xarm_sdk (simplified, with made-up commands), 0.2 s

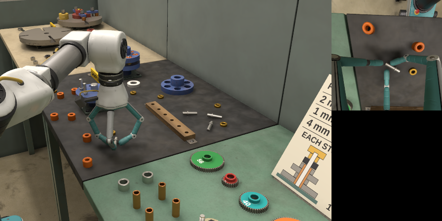R 389 -316 -12, 0 0 -100, 47 88 0, 22, tips 0 -17 167, 15 8 168, -15 9 168. Base. Camera 101 -1110 524, 44 79 -44, 88 -48 1
arm.set_servo_cartesian([388.9, -315.8, -12.4, 179.8, -0.2, 151.9])
arm.set_gripper_position(105)
arm.move_thumb(0.0, -17.3, 167.4)
arm.move_index(14.6, 8.2, 167.8)
arm.move_middle(-15.2, 8.6, 167.7)
base.move(0.0, 0.0, 0.0)

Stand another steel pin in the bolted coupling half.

arm.set_servo_cartesian([388.9, -316.9, -22.7, 179.7, 0.1, 152.0])
arm.set_gripper_position(103)
arm.move_thumb(0.0, -16.5, 167.6)
arm.move_index(14.6, 8.3, 167.9)
arm.move_middle(-15.4, 8.8, 167.8)
base.move(-0.1, 0.1, 0.0)
